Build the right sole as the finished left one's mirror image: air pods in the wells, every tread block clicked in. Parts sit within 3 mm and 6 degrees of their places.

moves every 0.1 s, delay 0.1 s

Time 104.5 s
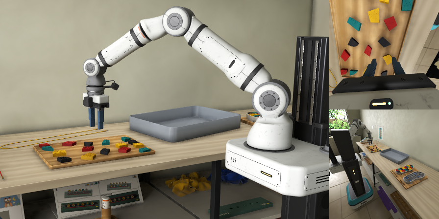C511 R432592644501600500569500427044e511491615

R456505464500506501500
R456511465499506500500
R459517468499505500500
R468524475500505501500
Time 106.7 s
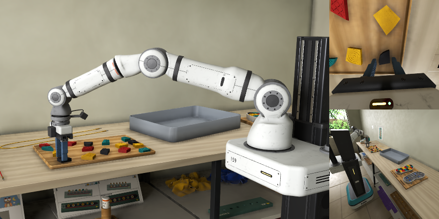C511 R406617623500600500556500417044e491525605

hold
R500500500500500500485
hold
hold
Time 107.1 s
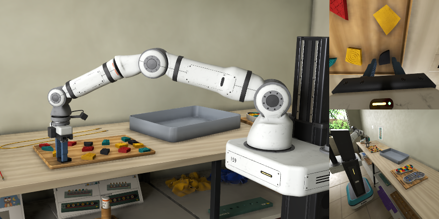C511 R406617623500600500556500417043e491525605

hold
hold
hold
R500499500500500500496
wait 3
R501489501
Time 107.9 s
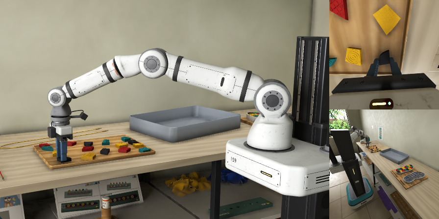C511 R406617623500600500556500417032e491525605

R503476501499499500500
R507461504499495500500
R513455507500490499500
R523456512500485499500
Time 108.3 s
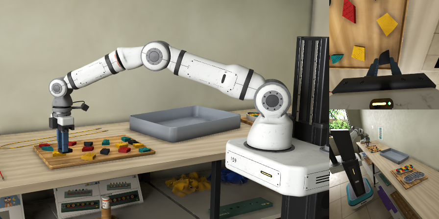C511 R408604625500600500562500421032e495515606

R532464517500482500500
R539475521500480500500
R541486522500481500500
R527494514500488499500
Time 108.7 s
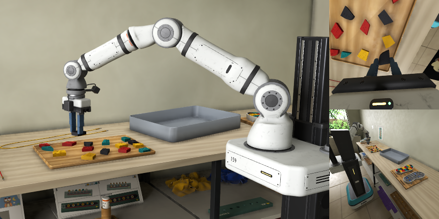C511 R421593631500600500579500438032e503500608

R511498506
R500500500501499499500
hold
hold
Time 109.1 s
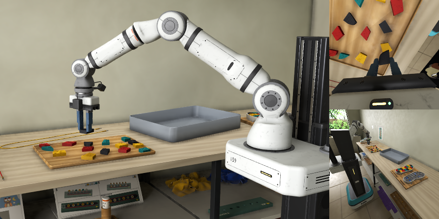C511 R426592634501600500583500444032e507494610

hold
R500500500 B495500500
B485500500
B474500500
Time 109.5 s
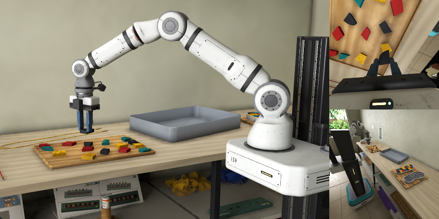C511 R427592634501600500583500444032e507494610

B465500500
B456500500
B449500500
B444500500
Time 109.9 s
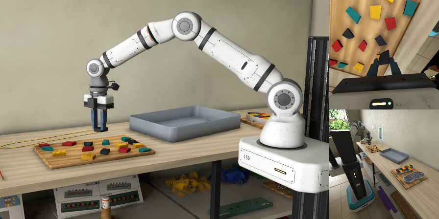C511 R440592642501600500583500444032e519494617

B442500500
B441500500
B443500500
B447500500
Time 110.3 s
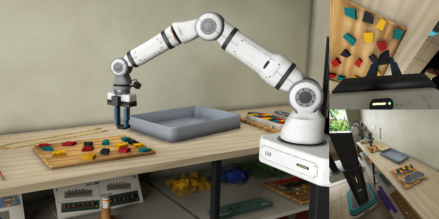C511 R461592654500600500583500444032e540494628

B454500499
B462500499
B472500499
B483500499
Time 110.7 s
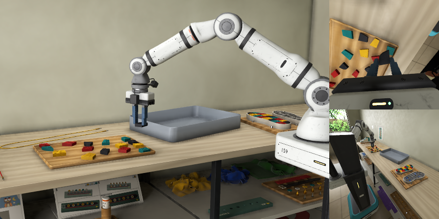C511 R478592663500600500583500444032e559494639

hold
hold
hold
hold
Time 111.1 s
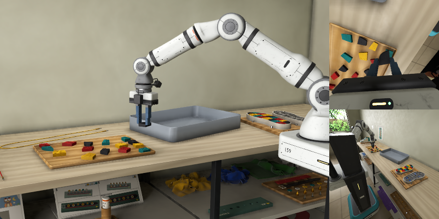C511 R479592664501600500583500444032e560494639

hold
hold
R509500505500499500500 B500500500
R520500511500498500500
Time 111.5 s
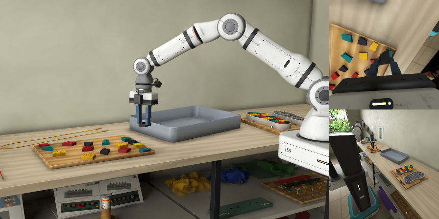C511 R480592664501600500583500444032e561493640

R532499517500495500500
R539499521500491500500
R546500525500487500500
R550500527500485500500
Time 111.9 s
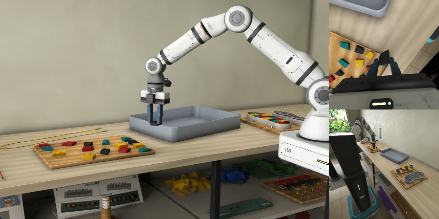C511 R495592672500600500589500455032e569484643

R552499528500483500500
R551499528501483499500
R551500528501483499500
R551500527500483499500
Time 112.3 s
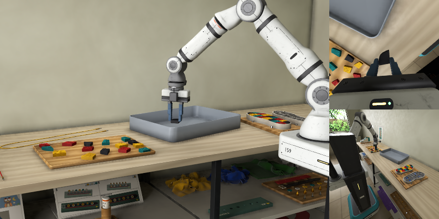C511 R514592682500600500597500474032e578477647

R552500527500483499500
R552500528500483499500
R551500528501482500500
R551499527501482500500
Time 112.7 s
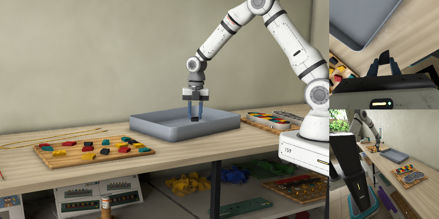C511 R535592693500600500600500499032e590471651

R551499527501483499500
R551500528500483499500
R551500528500483499500
R551500528500483500500
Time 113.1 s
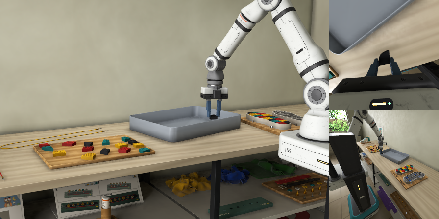C511 R559592705500600500596500527032e603467657

R551500527501482500500
R551500528501482499500
R551500527501483499500
R551500528500483499500
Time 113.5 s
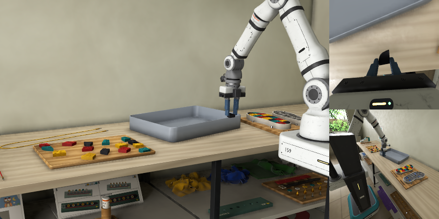C511 R578592715499600500588500547032e611465660

R551500528500483499500
R551500528501482499500
R551499528501482499500
R552499528500483499500
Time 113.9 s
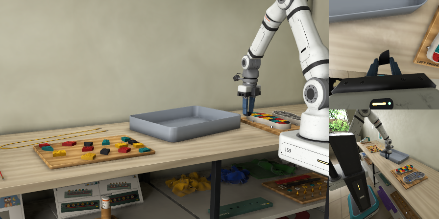C511 R601592727499600500572500570032e622465666

R551500528500483499500
R551500527501483499500
R551500528501482499500
R551500528500482499500
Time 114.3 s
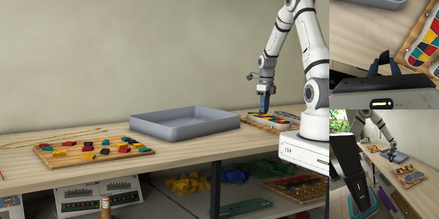C511 R620592737500600500555500583032e629467671

R551500528500483499500
R551499527501483499500
R551500527501483500500
R551500528500483500500
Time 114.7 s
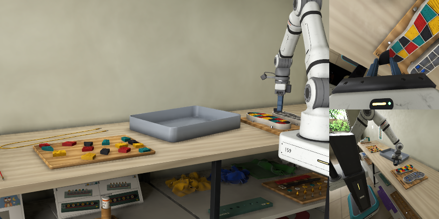C511 R641592748500600500533500594032e639471677

R551501528500483499500
R551501527500482499500
R550505527501482499500
R549509526501483499500
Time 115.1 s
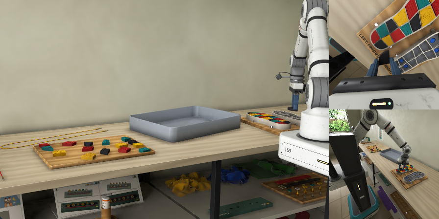C511 R665593760500600500505500600032e652479686

R540515522500483499500
R530519516500484500500
R518520510501487500500
R510517505501490500500
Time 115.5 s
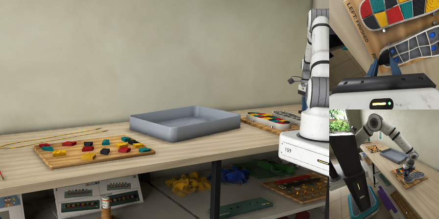C511 R678599767500600499485501599032e658487692

R503512502500494499500
R501508501500497499500
hold
hold
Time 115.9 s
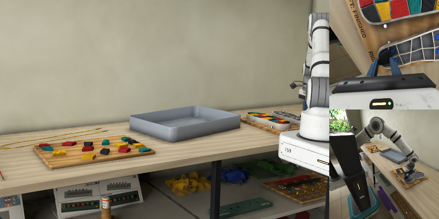C511 R680604768500600500477500597032e660491695

hold
R499500500
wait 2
R499503499
R499507498
R499508498
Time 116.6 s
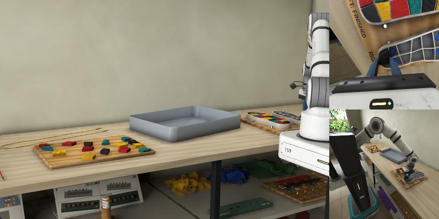C511 R680604768500600500477500597032e660491695

R500507500
R500507500
R500508500
R500506500
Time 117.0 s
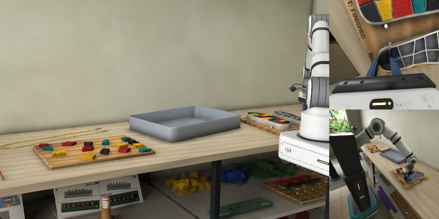C511 R679608767500600500477500597032e660492696

hold
R500500500500500501505
hold
hold
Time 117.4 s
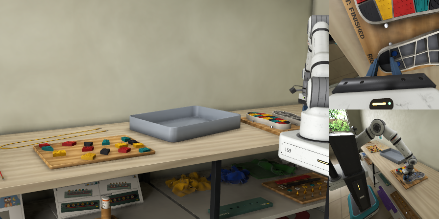C511 R679609767500600500477500597033e660493696

hold
hold
R500500500500500500510
R500500500500500500506
hold
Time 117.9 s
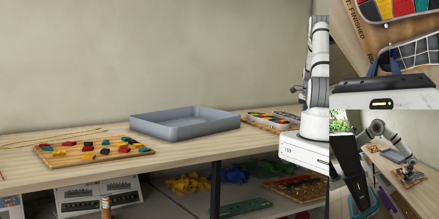C511 R679609767500600500477500597037e660493696

hold
R498498499
R494495498
R493494498
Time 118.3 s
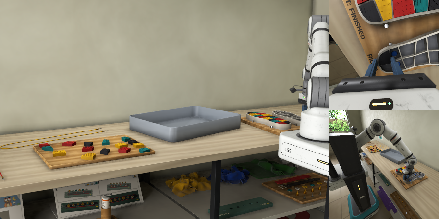C511 R679609767499600500477500597039e660493696

hold
hold
hold
R500499501500500500474
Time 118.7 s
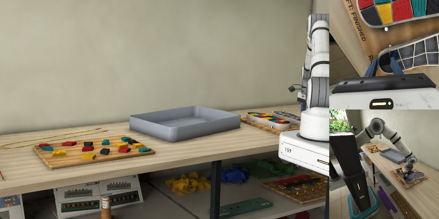C511 R678608767500600500477500597039e659492696

R499500501
R499503501
R500505500
R500508500
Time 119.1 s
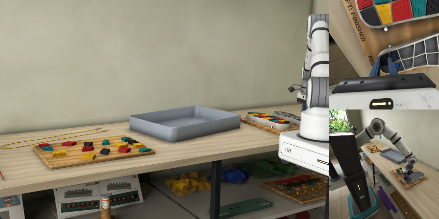C511 R677608767500600500477500597013e659492696

R500512500
R500513500
R500512501500500500500
hold
hold
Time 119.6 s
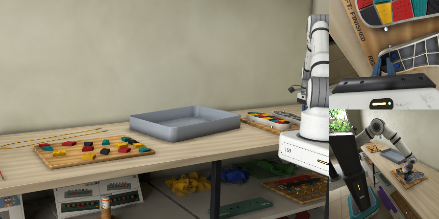C511 R677608767500600500477500597013e659493696

R499502500500500500531
R497491500500501500500
R490475499501503500500
R482463496501505500500
R472465494500507500500
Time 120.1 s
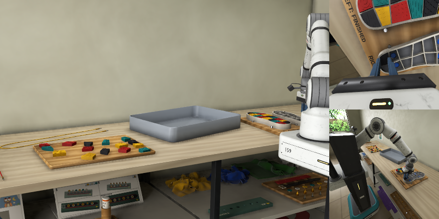C511 R675602767500600500480500598029e656487692

R464475494500509500500
R458484493500510500500
R458491492500510501500
R473496495500507501500
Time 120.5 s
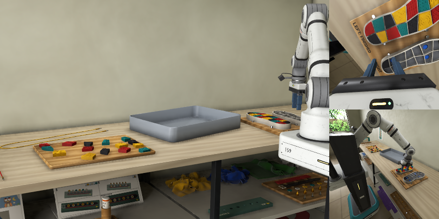C511 R662593765501600500491500600044e650481689

R490499498
hold
R500500500
hold
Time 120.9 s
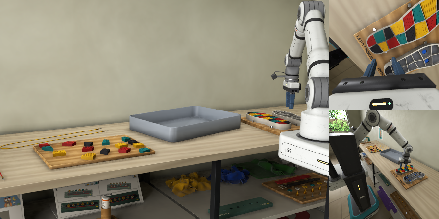C511 R655592764500600501497499600044e647480687

B503500500
B509500500
B516500500
B523500500
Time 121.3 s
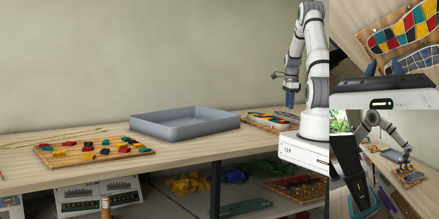C511 R654592763500600500497500600044e645480687

B529500500
B535500500
B541500500
B547500500
